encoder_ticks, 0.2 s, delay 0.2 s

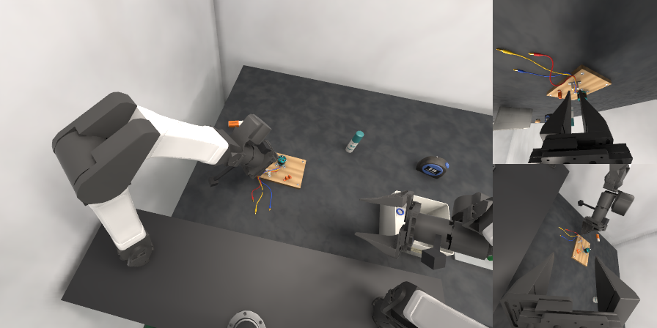R joints -24 -19 144 65 30 34, 223 -198 208, 27 83 -49, 80 10 60, 75. L joints 37 14 128 3 83 -11, 364 54 59, 39 -45 -80, 76 64 1, 16. Camera 19 15 709, 48 11 -87, 22 -97 0
1775,1833,3691,2791,2389,2437,75,2470,2205,3500,2078,2991,1926,16

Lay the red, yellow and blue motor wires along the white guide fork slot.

1775,1833,3691,2791,2389,2437,75,2438,1998,3572,2132,2945,1903,22
